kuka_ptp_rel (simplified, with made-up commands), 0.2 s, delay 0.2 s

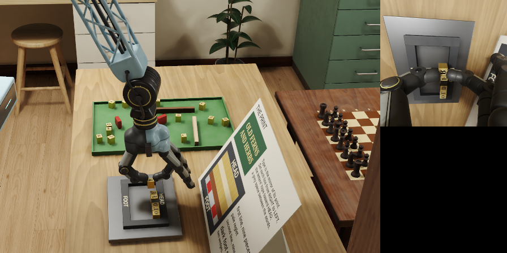R joints 5 28 1 127 0 22 -13, 587 -31 66, 7 1 -100, 98 16 7, 10, tips 0 -19 158, 30 97 176, 0 15 161, -30 100 175. Torso joints 514. Camera 698 -1245 1030, -1 84 -55, 100 3 3

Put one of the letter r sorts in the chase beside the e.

PTP_REL {A1 0.01, A2 1.09, A3 -0.01, A4 -0.26, A5 -0.03, A6 -0.82, A7 0.00}
GRIP(0.0)
